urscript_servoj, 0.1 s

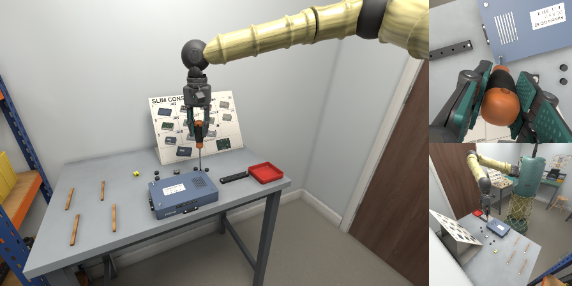R joints 117 52 56 98 106 77 -83, 765 -342 215, -1 0 -100, 84 54 -1, 31. Torso joints 665. Base. Camera 329 110 472, 57 -70 -44, -77 -63 1
servoj([2.0463, 0.9073, 0.9754, 1.7159, 1.8419, 1.3404, -1.4533])
rq_move(185)
set_torso([0.665])
set_base([0.000, 0.000, 0.0000])

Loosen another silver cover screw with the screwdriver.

servoj([2.0236, 0.9156, 1.0031, 1.7201, 1.8193, 1.3422, -1.9062])
rq_move(206)
set_base([0.000, 0.000, -0.0001])
